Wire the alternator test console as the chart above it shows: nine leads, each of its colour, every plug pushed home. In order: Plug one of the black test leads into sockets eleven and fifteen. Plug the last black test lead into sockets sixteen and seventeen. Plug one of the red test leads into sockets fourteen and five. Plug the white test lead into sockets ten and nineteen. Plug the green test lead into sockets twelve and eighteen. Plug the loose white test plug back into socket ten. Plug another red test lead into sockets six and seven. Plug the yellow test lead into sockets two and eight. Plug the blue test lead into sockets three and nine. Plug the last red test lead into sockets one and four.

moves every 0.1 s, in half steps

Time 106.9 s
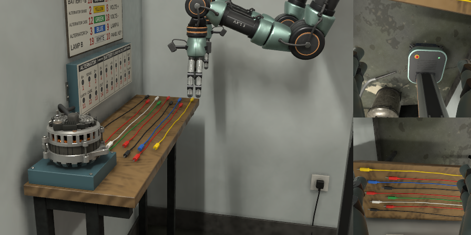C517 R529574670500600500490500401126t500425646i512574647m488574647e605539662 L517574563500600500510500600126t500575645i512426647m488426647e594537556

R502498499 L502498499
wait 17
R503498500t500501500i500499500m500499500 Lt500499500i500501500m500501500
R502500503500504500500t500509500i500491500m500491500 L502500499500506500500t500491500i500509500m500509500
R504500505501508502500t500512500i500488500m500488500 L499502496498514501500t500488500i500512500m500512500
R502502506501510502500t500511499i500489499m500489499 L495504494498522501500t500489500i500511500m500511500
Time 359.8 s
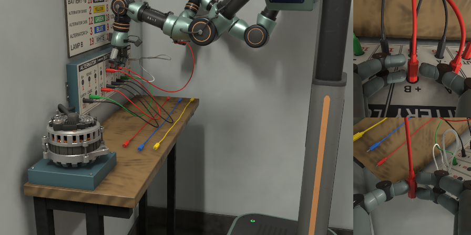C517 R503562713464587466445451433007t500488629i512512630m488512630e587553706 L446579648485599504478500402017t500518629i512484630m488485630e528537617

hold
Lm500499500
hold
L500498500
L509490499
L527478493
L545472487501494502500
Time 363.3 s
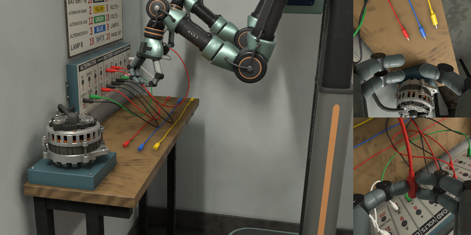C517 R487562663470587462455452425007t500488629i512512630m488512630e572553672 L478576573479597491576510436018t500518629i512483630m488483630e559556568

hold
hold
hold
hold
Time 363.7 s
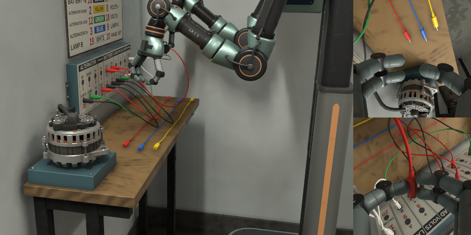C517 R488562666470587461455451425007t500488629i512512630m488512630e571553672 L478575576479597490576510435018t500518629i512483630m488483630e559556568

hold
hold
hold
hold
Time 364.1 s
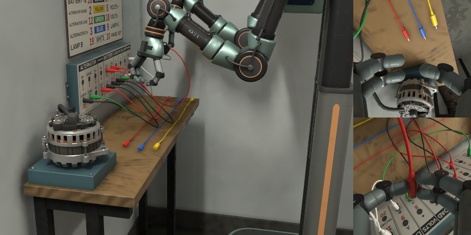C517 R488562665470587461455451425007t500488629i512512630m488512630e571553672 L478576575479597490576510435018t500518629i512483630m488483630e559556567

hold
hold
R480508493498492504500
R456520490495484506500
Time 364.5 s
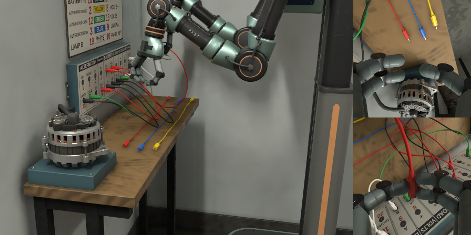C517 R485563664470586459459450424007t500488629i512512630m488512630e570552672 L478576575479597490576510435018t500518629i512483630m488483630e559556567

R433532487494476509500
R421538486494472512500
R417540484492472513500
R422536485494474512500
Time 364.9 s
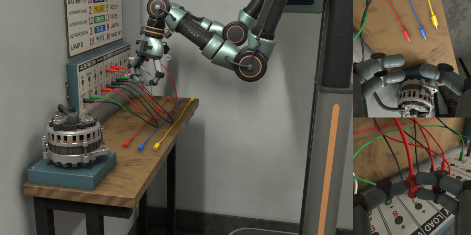C517 R468572661473582449478443421007t500488629i512512630m488512630e561547676 L477576575479597490576510435018t500518629i512483630m488483630e559556567

R433530487496482508500
R443524490496490505500
R455520493498496504500t500516490i500486492m500486493
R465514496
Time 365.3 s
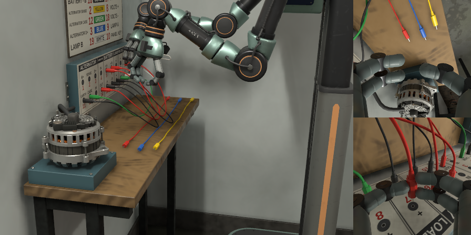C517 R456577659475580445486441421007t500488629i512512630m488512630e550539679 L478576575479597490576510435018t500518629i512483630m488483630e559556567

R482506496
hold
hold
R503498500
